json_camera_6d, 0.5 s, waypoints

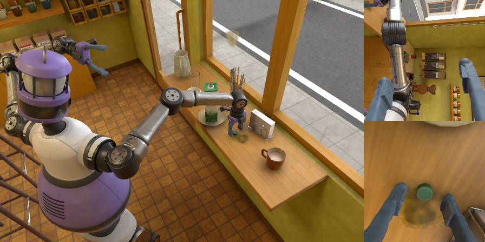R 279 48 1307, 9 70 71, 81 -47 36, 54. L -317 -244 1022, 90 38 -23, 15 -76 -63, 100. Camera 1013, -9 -70 -71
{"right": {"position": [0.279, 0.048, 1.307], "rotation": [-0.585, -0.539, 0.607, 0.806, -0.469, 0.360], "gripper": 0.054}, "left": {"position": [-0.317, -0.244, 1.022], "rotation": [0.416, -0.532, 0.737, 0.152, -0.759, -0.633], "gripper": 0.100}}

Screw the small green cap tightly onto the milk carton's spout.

{"right": {"position": [0.281, 0.059, 1.320], "rotation": [-0.585, -0.539, 0.607, 0.806, -0.470, 0.360], "gripper": 0.054}, "left": {"position": [-0.317, -0.244, 1.022], "rotation": [0.416, -0.532, 0.737, 0.152, -0.759, -0.633], "gripper": 0.100}}
